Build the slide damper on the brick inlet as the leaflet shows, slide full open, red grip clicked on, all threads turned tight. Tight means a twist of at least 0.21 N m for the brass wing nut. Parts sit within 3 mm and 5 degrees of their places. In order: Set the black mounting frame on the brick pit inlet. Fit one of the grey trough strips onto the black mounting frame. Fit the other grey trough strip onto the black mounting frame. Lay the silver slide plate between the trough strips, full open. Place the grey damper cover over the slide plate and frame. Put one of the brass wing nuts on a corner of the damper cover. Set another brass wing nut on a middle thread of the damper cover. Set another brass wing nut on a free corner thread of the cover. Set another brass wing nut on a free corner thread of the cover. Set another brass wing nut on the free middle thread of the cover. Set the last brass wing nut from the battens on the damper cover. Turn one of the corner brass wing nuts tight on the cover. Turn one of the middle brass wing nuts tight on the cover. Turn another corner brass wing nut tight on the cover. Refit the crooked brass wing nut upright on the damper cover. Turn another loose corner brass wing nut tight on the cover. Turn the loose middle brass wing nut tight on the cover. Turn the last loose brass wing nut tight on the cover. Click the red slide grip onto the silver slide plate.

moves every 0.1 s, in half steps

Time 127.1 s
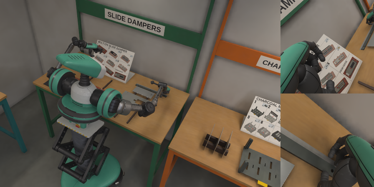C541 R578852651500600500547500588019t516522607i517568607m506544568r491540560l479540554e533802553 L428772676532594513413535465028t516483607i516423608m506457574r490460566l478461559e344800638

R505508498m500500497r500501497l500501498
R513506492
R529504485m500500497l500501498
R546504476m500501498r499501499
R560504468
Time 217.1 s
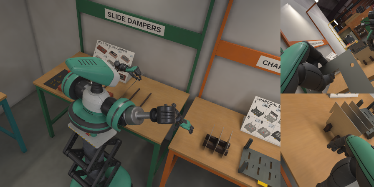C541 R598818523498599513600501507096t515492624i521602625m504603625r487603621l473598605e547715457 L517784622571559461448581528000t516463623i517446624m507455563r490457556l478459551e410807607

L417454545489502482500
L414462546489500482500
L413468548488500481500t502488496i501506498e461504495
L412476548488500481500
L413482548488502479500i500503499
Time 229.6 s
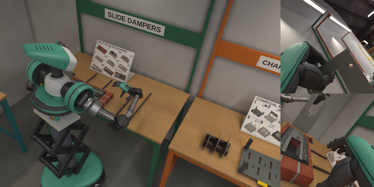C541 R476815614449577539439436547096t515492624i521602625m504603625r487603621l473598605e487795510 L366758661590531469471595510000t515463623i518452622m507455563r490457556l478459551e307814614

L496506501501510503500
L496506501502510501500e495494507
L498508499
L501506498
L514504490502500507500
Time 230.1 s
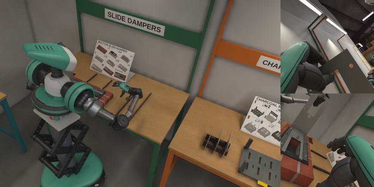C541 R476815614449577539439436547096t515492624i521602625m504603625r487603621l473598605e487795510 L366761661588531464471595512000t515463623i518452622m507455563r490457556l478459551e307813615

L532502479506500513500
L555502468509500516500
L576504458511500518500e493496502
L584510453512502519500e492494504
L584518453512502519500e495494507
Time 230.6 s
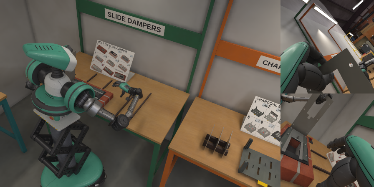C541 R476815614449577539439436547096t515492624i521602625m504603625r487603621l473598605e487795510 L384764652581547466457588520000t515462623i518451622m507455563r490457556l478459551e306812616

L581524454511502518500t501490497i501505498e499496508
L581532456509504518500e500494513
L576538458509504518500e501494515
L567540464507504515500i501507497e501494515
L550534473506502513500
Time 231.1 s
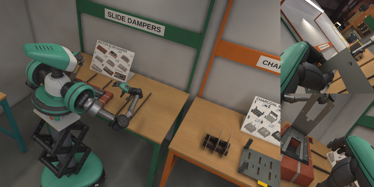C541 R476815614449577539439436546096t515492624i521602625m504603625r487603621l473598605e487795510 L403774641572562467445579529000t516461623i518450622m507455563r490457556l478459551e306811620

L531522483504502508500t501492498
L513510494
hold
hold
L498500499i501508497
L501500498
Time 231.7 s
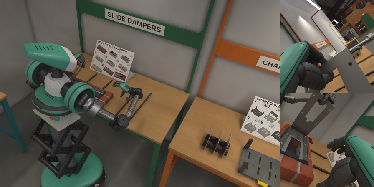C541 R476815614449577539439436546096t515492624i521602625m504603625r487603621l473598605e487795510 L406776640570564468444577530000t516461623i518450623m507455563r490457556l478459551e307810621

L510504495499502502500
L520510492498504506500t501491497i500509497
L529518489497502508500
L537526485501500509500i501509496
L538530483504500508500t501490497i502510496
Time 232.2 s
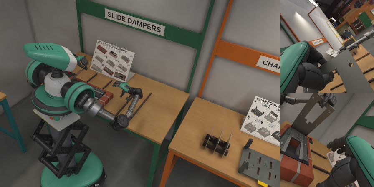C541 R476815614449577539439436547096t515492624i521602625m504603625r487603621l473598605e487795510 L412781637566567466440574530000t515462623i517450623m507455563r490457556l478459551e309810623

L536530483506498508500
L535532485507498511500
L533532484508500513500
L531534483507500515500
L530536481507500515500
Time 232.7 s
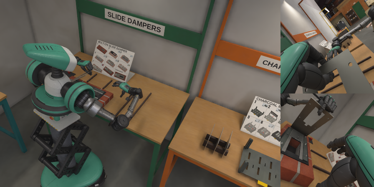C541 R476815614449577539439436547096t515492624i521602625m504603625r487603621l473598605e487795510 L421790633558576471432565534000t515462623i518451623m507455563r490457556l478459551e311809627

L528536480509502516500
L526536481509502516500
L523538483509502518500
L521538482509502516500
L516532484508502513500
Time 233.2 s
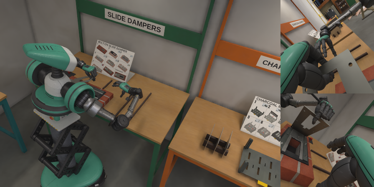C541 R476815614449577539439436547096t515492624i521602625m504603625r487603621l473598605e487795510 L428801628545586476424551540000t515462623i518451623m507455563r490457556l478459551e316807631

L511522487505502510500
L505508493
L501500498
hold
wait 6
L500498500498498499500
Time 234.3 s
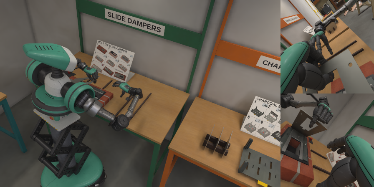C541 R476815614449577539439436546096t515492624i521602625m504603625r487603621l473598605e487795510 L429805627541588478422547542000t515462623i518451623m507455563r490457556l478459551e318807632

L500498500496494501500
L498496499493490502500
L498496499493486502500
L501500498495488502500
L503504497499494504500
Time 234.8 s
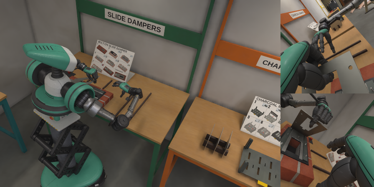C541 R476815614449577539439436546096t515492624i521602625m504603625r487603621l473598605e487795510 L429805627542588477418547532000t514462623i518451623m507455563r490457556l478459551e316808631

L506504496t503489497i501510496
L505502498501498503500
hold
hold
hold
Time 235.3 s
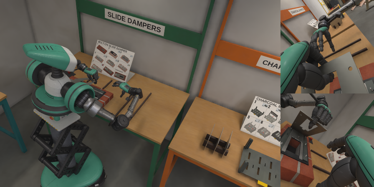C541 R476815614449577539439436546096t515492624i521602625m504603625r487603621l473598605e487795510 L430806626541589478417546531000t515463624i517451623m507455563r490457556l478459551e317808631

L501502496
L503506492501498504500
L505512487502498507500
L507516486504500508500
L511524487506502508500
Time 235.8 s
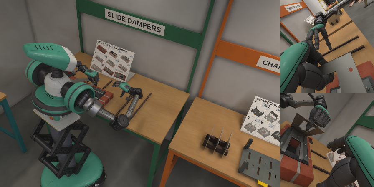C541 R476815614449577539439436547096t515492624i521602625m504603625r487603621l473598605e487795510 L431810624536591480415541532000t514463624i517452623m507455563r490457556l478459551e318808631

L514528490507504511500
L515530493509508511500
L516528497511510510500
L515530499512510508500
L513530498509508510500
